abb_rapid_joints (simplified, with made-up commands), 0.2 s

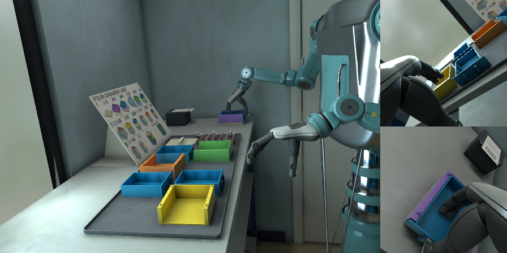R joints -1 47 30 88 48 -79 -8, 366 -592 842, -23 6 -97, 94 -24 -23, 57, tips 14 8 124, 21 80 125, 4 82 125. L joints -22 20 -5 141 -7 -51 24, 387 244 883, 42 0 -91, -91 0 -42, 96, tips 15 12 123, 21 -106 124, 4 -106 125. Torso joints 316. Base. Camera 550 993 1184, 5 -97 -23, -100 -2 -9
T_ROB_R: MoveAbsJ [-1.1,46.6,29.9,87.7,48.5,-78.9,-8.3], v10, fine, tool0;
T_ROB_R: g_MoveTo 57.5;
T_ROB_R: Set_thumb [14.4,8.2,124.2];
T_ROB_R: Set_index [21.2,79.9,125.2];
T_ROB_R: Set_middle [4.2,81.6,124.9];
T_ROB_L: MoveAbsJ [-21.7,19.9,-4.9,141.0,-6.7,-50.8,24.1], v10, fine, tool0;
T_ROB_L: g_MoveTo 96.0;
T_ROB_L: Set_thumb [15.2,12.0,123.1];
T_ROB_L: Set_index [21.2,-105.7,124.2];
T_ROB_L: Set_middle [4.1,-106.2,125.3];
Set_torso [315.5];
Set_base [0.0,0.0,0.0];

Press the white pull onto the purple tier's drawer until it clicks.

T_ROB_R: MoveAbsJ [-1.3,45.8,29.5,86.7,48.2,-77.6,-9.0], v30, fine, tool0;
T_ROB_R: g_MoveTo 42.4;
T_ROB_R: Set_thumb [15.5,15.9,124.1];
T_ROB_R: Set_index [21.2,83.2,125.2];
T_ROB_R: Set_middle [4.3,80.8,124.8];
T_ROB_L: MoveAbsJ [-21.4,19.8,-5.2,141.1,-6.9,-51.3,23.9], v10, fine, tool0;
